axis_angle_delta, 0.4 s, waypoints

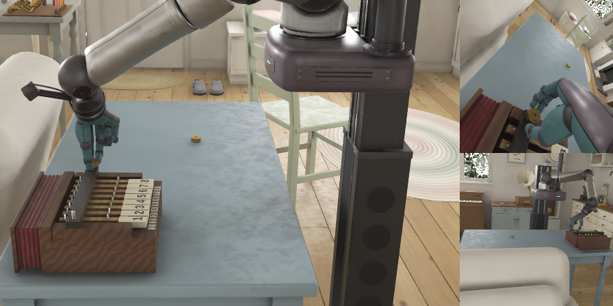R 512 117 903, 0 0 -100, -7 -100 0, 27, tips 15 24 124, 24 68 125, 6 65 124, -10 43 56, -22 42 51. Base. Camera 296 1425 1431, -4 -93 -36, -100 4 2

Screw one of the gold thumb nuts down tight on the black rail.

position: 0.0 -0.1 0.0; rotation: 0.00 0.00 1.00 55.9; gripper: 2.9; thumb: 0.0 -0.1 0.0; index: 0.0 0.2 0.0; middle: 0.0 0.1 0.0; ring: 0.0 0.0 0.0; little: 0.0 0.0 0.0
base: 0.0 0.0 0.0
